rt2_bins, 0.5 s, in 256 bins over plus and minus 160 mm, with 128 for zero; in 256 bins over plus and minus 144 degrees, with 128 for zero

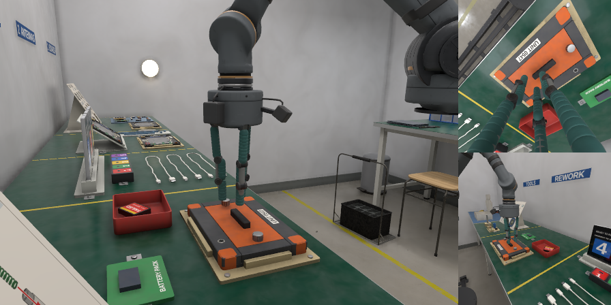R 547 10 71, 0 0 -100, -62 79 0, 32. Base. Camera 398 581 286, 26 -94 -22, -96 -27 0

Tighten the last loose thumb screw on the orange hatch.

0 142 109 128 128 128 180 191 128 128 128
